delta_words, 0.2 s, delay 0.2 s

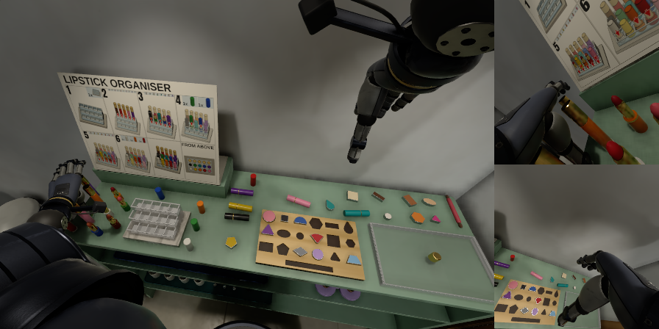R 174 228 272, 0 100 0, 41 0 91, 96, tips 15 -12 123, 21 106 124, 4 106 125, -13 107 122, -28 104 102. L -512 592 418, -23 85 47, 24 52 -82, 96, tips 15 37 105, 21 -130 107, 4 -130 108, -13 -130 104, -30 -124 85. Base. Camera 642, 0 75 66, 100 0 0

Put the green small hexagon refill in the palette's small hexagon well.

R away 1 L left 1 up 1 away 1 tipaway 3 ccw 6 tipright 2t504503498i500500500m500500500r500500500l500499499 B500500500
